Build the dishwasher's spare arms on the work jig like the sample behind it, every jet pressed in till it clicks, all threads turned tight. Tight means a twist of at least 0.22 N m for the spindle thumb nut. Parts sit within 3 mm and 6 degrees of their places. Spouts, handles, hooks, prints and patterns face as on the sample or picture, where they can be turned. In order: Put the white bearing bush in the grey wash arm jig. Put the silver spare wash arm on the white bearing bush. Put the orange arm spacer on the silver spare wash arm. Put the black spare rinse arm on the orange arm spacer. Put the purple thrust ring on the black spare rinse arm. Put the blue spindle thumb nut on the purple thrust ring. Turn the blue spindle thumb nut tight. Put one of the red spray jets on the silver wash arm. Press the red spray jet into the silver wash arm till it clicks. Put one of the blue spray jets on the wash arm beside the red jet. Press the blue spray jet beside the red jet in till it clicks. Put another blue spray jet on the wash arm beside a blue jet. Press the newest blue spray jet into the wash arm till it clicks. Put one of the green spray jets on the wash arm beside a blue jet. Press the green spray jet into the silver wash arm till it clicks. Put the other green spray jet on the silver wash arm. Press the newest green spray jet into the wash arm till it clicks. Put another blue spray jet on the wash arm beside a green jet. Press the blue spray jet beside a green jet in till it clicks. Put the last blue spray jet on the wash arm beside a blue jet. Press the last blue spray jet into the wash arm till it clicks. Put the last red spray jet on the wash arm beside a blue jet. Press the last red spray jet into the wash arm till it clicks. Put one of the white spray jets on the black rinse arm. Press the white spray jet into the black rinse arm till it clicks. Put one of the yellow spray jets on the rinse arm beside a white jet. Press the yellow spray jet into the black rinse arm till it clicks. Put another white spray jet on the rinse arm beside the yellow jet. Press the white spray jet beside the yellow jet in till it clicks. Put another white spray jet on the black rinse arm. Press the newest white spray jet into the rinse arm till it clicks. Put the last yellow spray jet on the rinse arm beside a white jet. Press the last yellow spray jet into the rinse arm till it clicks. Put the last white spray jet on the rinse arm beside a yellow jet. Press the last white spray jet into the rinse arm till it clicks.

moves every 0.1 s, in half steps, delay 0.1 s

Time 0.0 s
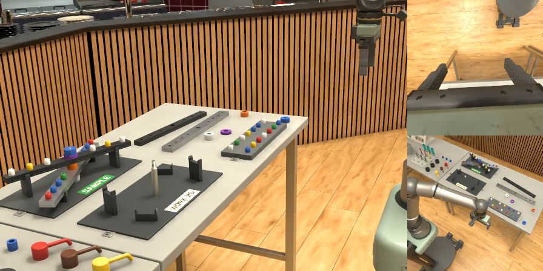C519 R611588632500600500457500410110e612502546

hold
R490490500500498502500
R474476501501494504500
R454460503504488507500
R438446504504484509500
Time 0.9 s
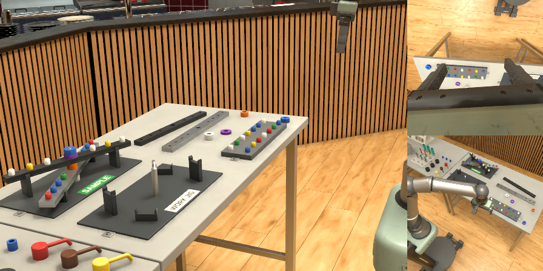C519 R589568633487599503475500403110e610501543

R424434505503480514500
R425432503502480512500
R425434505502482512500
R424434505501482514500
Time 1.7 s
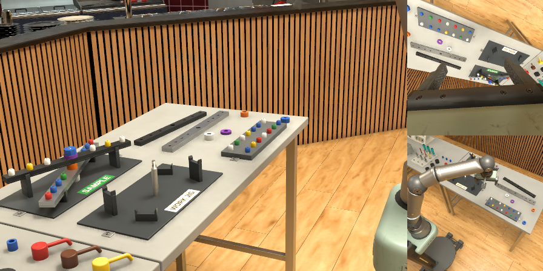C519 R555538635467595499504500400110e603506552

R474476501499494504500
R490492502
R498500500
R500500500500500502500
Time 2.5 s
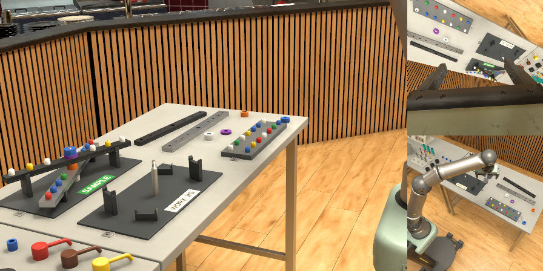C519 R554536636466594498505500400110e602507555

B511500470
B516500457
B520500446
B523501437
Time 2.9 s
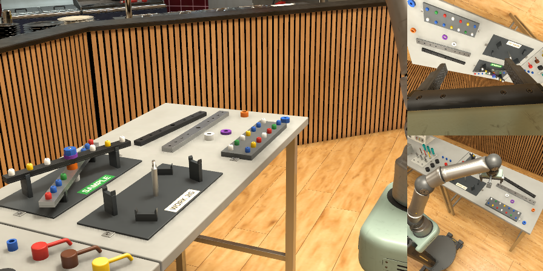C519 R563536647466594502493500400110e602507561

B525503431
B526504429
B525505431
B523507435
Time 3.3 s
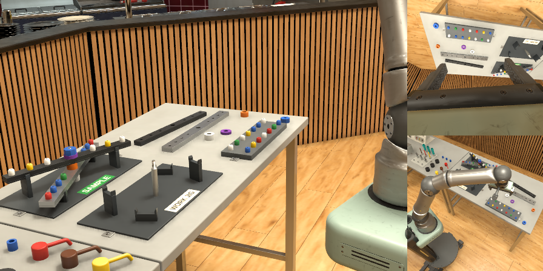C519 R583536661467594510472500404110e602507569

B519507443
B516506453
B511505465
B506503479
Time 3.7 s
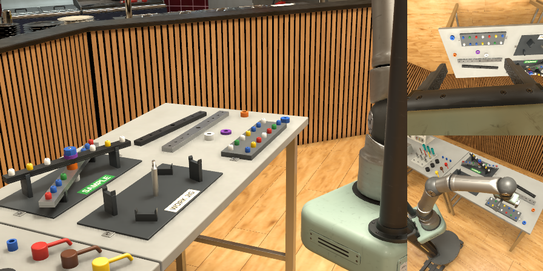C519 R599536667469594515457500410110e603507573

hold
hold
hold
hold
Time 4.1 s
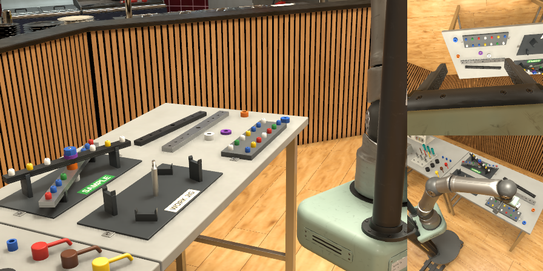C519 R599536667469594515457500410110e603507573

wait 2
R500502500
R500512500e500512500
R500526500e500528500
R500540500e500538500
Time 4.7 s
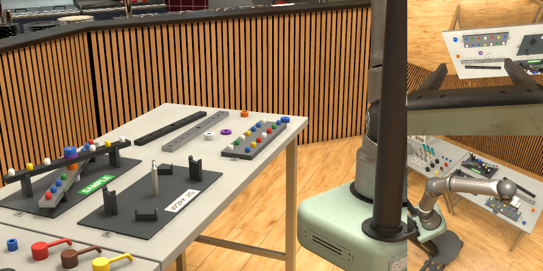C519 R599538667469594515457500410110e603510573

R500550500e499540496
R500550500e499540496
R500542500e500540500
R500540500e500540500
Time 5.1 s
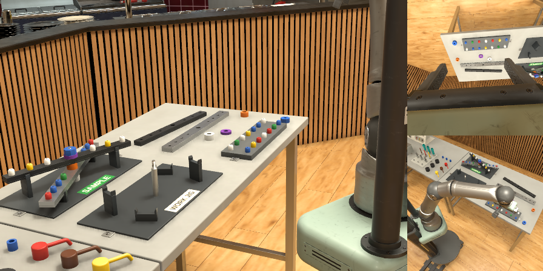C519 R599549667469594515457500410110e603519572

R500540500e500540500
R500538500e500540502
R500528500e501542504
R500514500e501530504
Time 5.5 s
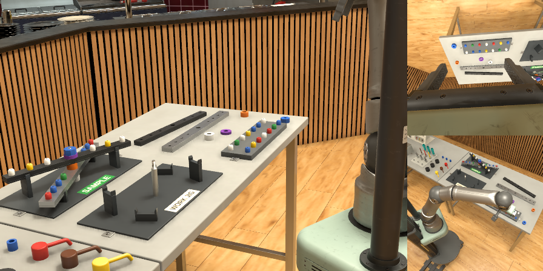C519 R599557667469594515457500410110e603528573

hold
hold
hold
hold
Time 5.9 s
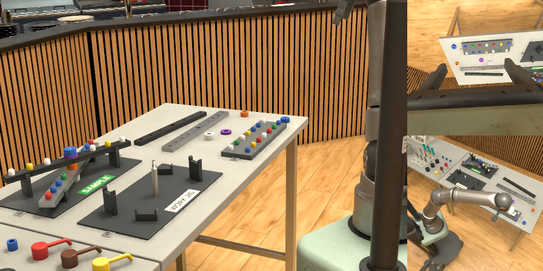C519 R599558667469594515457500410110e603529573

R484514501499492496460
R466530505496484493460
R447544509495478487466
R436554509495472483500
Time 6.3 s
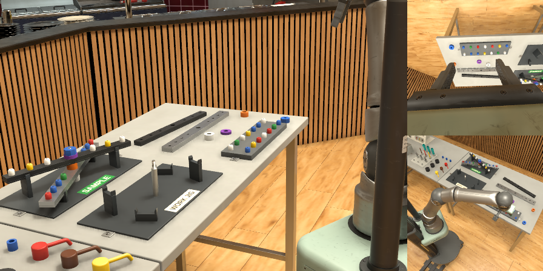C519 R594562668472595511464500407070e600530575

R430558508495470483500
R431558510496470482500
R431558510498468482500
R429558512498468482500
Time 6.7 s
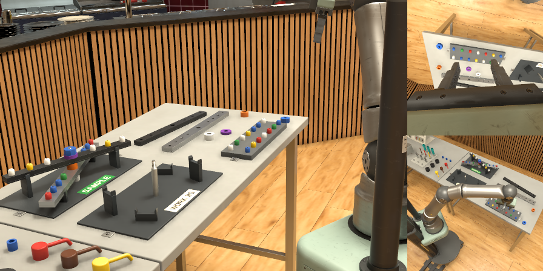C519 R579575670484599503487500401058e593533580

R431558512498470482500
R431556514500470482500
R431556514503468483500
R431558514503468483500
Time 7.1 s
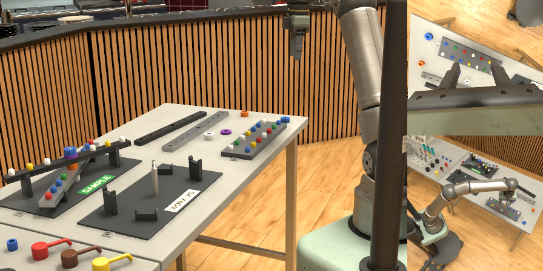C519 R563588673498600500511500401058e585538586

R431558514505470483500
R429556514507470482500
R429556514507468482500
R430556516507468482500
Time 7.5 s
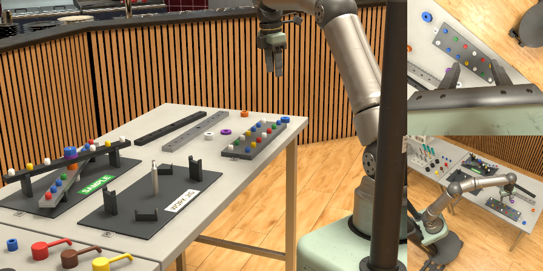C519 R548601676511599504535500406058e574544590

R432556516509470484500
R430556516511470486500
R430556518511468486500
R428556518511468486500
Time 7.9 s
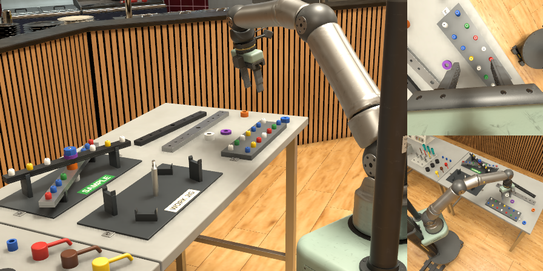C519 R530615680522596517559500420058e563551593

R428556516511470486500
R428556516514470487500
R428556518514468489500
R428554518514468489500
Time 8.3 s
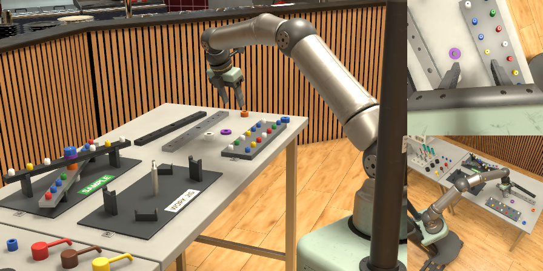C519 R516626684526592529575500434058e552560594

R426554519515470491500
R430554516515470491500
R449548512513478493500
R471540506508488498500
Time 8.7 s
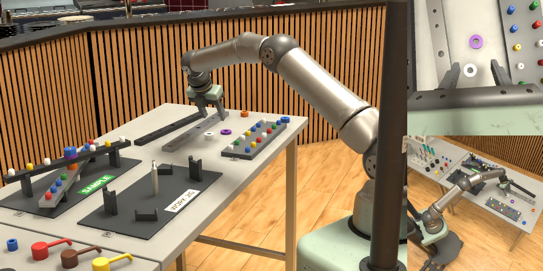C519 R500638687524586545588500452058e543569594

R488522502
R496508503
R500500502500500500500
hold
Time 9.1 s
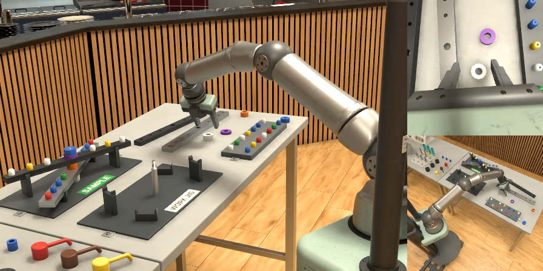C519 R498642688523585547590500455058e542571594

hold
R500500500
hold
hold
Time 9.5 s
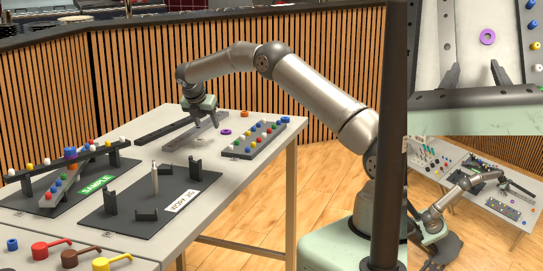C519 R498642688523585547590500455058e542570594

R493484485
R486468470
R477450456
R473442448
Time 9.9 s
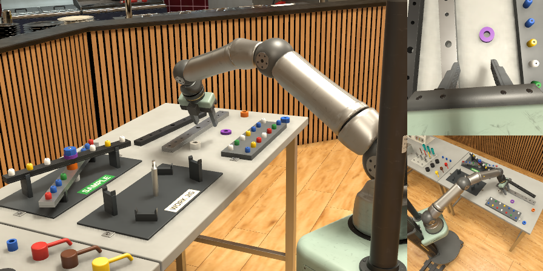C519 R496637684523585547590500455058e542565590

R479446453
R485464466
R493484483
R497494495
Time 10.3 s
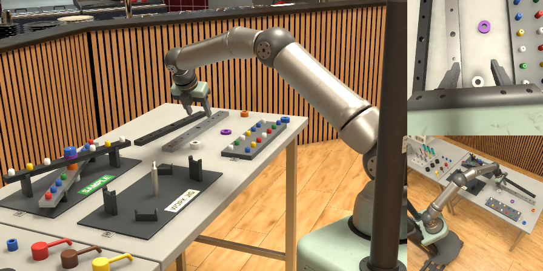C519 R491627675523585547590501455058e542560585

hold
hold
R496516491
R490532482
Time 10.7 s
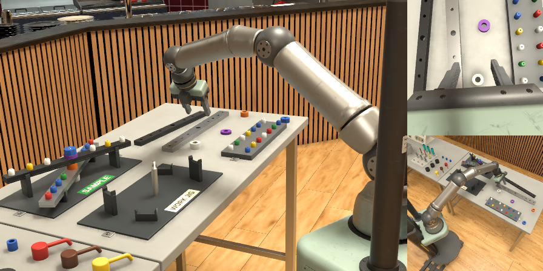C519 R491630673523585547590500455058e542560585

R486548472
R486558468
R489552474
R493538487
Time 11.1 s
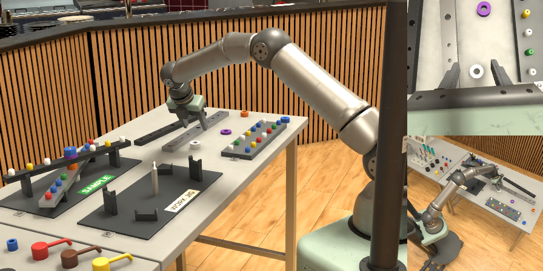C519 R488640668523585547590500455058e539561583

R497520496500500500500
hold
hold
hold
R500518500
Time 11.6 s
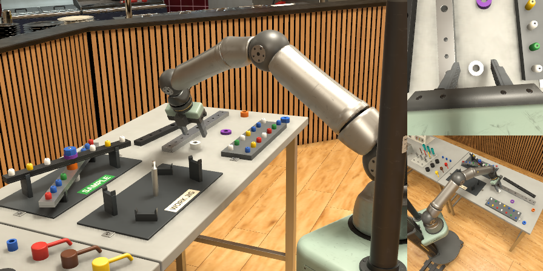C519 R488642667523585547590500455058e538562583

R500534500
R500538500
R502530500
R502522500
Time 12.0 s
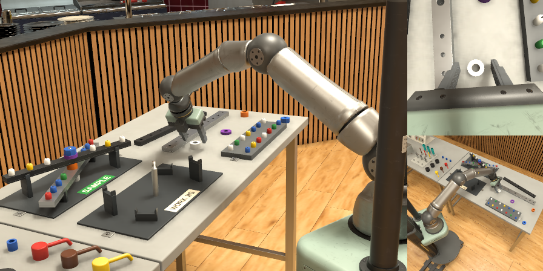C519 R488649667523585547589500455058e536564584

R500516500
R500510500
hold
R500502500
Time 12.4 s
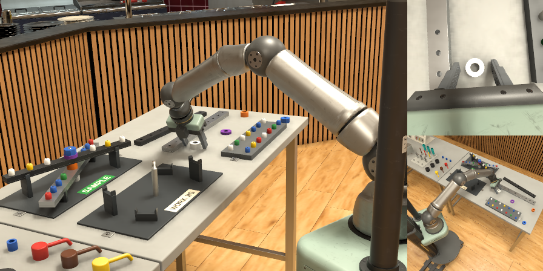C519 R488652667523585547590500455058e536565584

R500500500500500500460
R500500500500500500460
R500500500500500500460
R500500500500500500490
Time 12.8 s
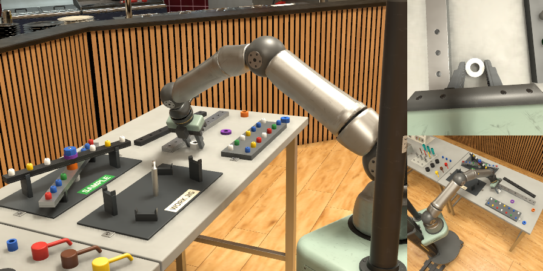C519 R488652667523585547590500455032e536565584

R500500500500500500490
R500500500500500500490
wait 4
R500486500
R500470498
R494462479
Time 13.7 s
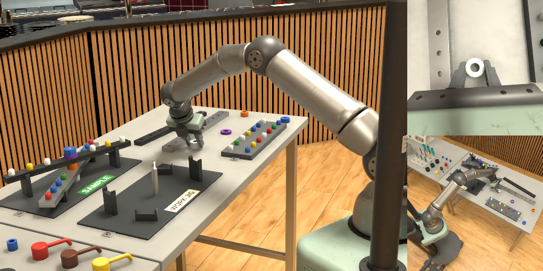C519 R488648667523585547589500455032e537564584

R487464454
R479464427
R476466409
R472468400
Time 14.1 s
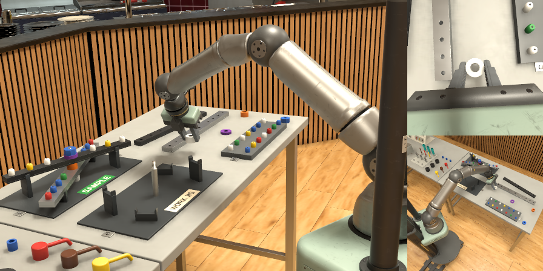C519 R484641652523585548590500456032e537555575

R472468400
R474470399
R474470399
R472468400
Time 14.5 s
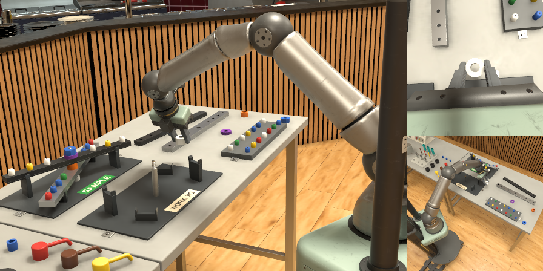C519 R478634630523585548590500456032e537548563

R472468402
R472470402
R472470400
R472468400
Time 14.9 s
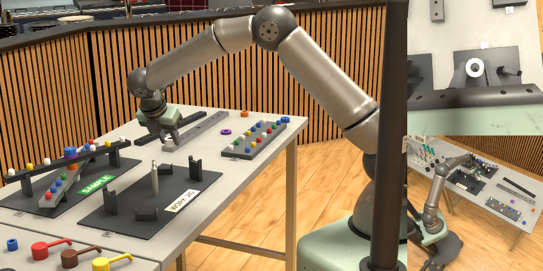C519 R471627607523585548590500456032e537544553

R474468401
R472468402
R473472405
R479486427
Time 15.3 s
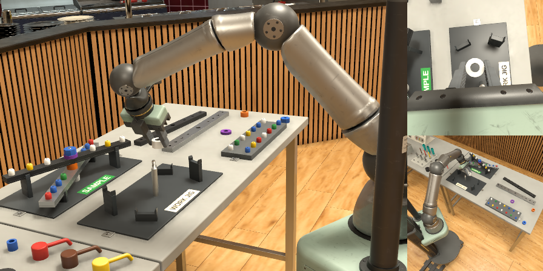C519 R465620585523585547590500456032e536542544

R487500454
R493504477
hold
hold
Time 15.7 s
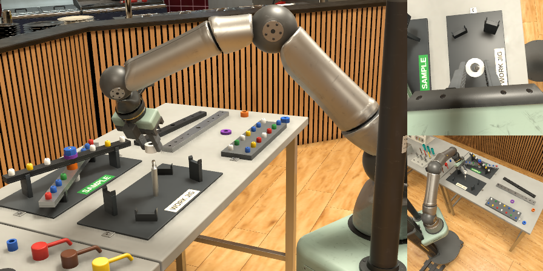C519 R463620579523585547590500455032e535543542

hold
R500512502
R502522500
R502528500
R502528500
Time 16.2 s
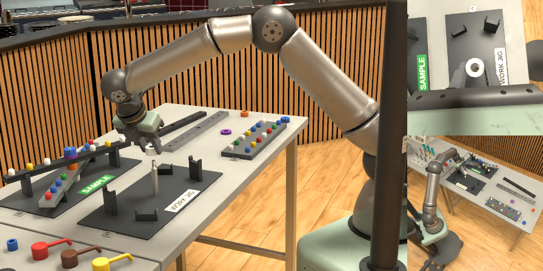C519 R464624579523585547590500455032e535543542

R502534500
R502540500
R502548500
R500552500
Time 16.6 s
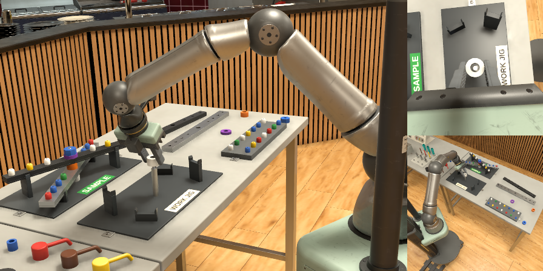C519 R464631579524585547589500455032e532546543

R500554500
R500556500
R500552500
R500548500
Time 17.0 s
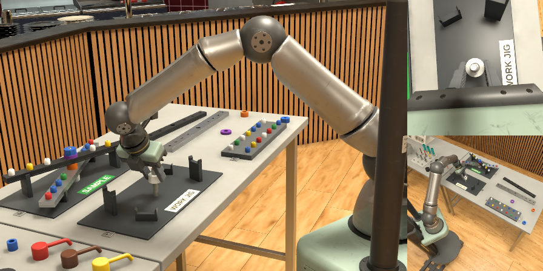C519 R464644579524585547590500455032e528550543

R500536500
R500526500
R500512500
hold
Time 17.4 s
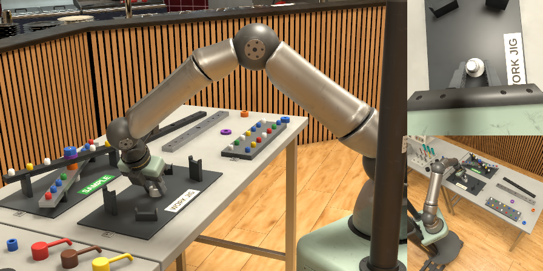C519 R464651579523585547590500455032e526552543

hold
R500502500500500500514
hold
hold
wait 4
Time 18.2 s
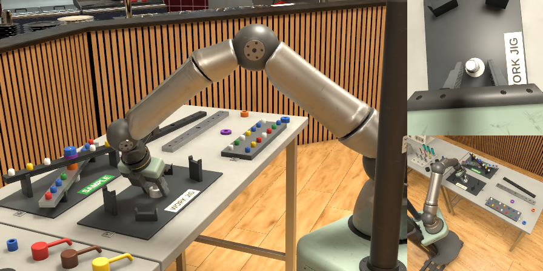C519 R464651579524585547590500455046e526552543

hold
R500492500
R500478500
R500460502
R501440506
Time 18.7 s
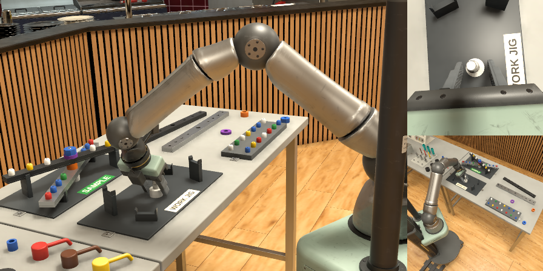C519 R464648579524585547590500456046e528550543

R505432526502500500510
R510438561506500499500
R516460591507500496500
R519486604509500496500
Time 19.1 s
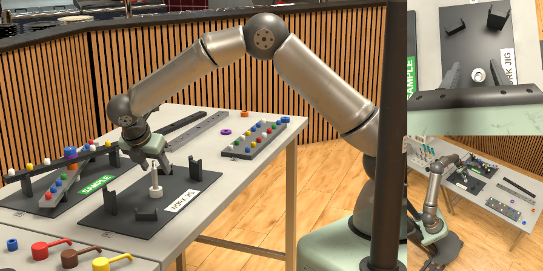C519 R466634588524583550590501456056e532546547

R520504610510500498500
R520508610510502498500
R520506610510500498500
R520508610510500498500
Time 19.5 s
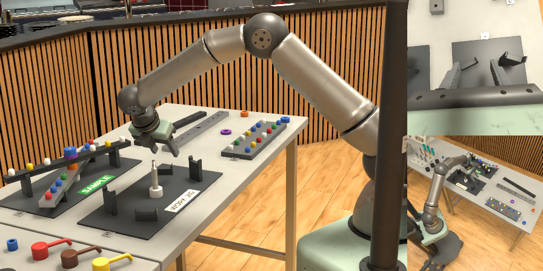C519 R471635616526579556589502455056e532549555

R520506610510500500500
R520508610510500498500
R520506610510500498500
R520508610510500498500
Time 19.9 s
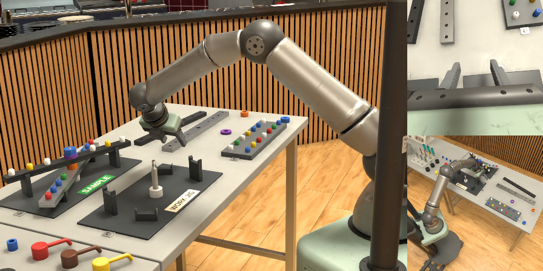C519 R475636637528575561589504455056e531555564

R520506610510502498500
R518506611510502498500
R519506608510500498500
R519506608510500498500
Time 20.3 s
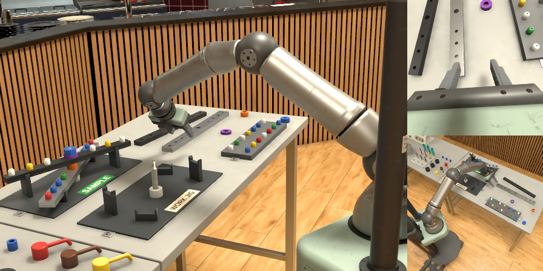C519 R480638665530569566589505454056e529564575

R520506610510500498500
R520508610510500498500
R520508610510500500500
R517506609510500500500
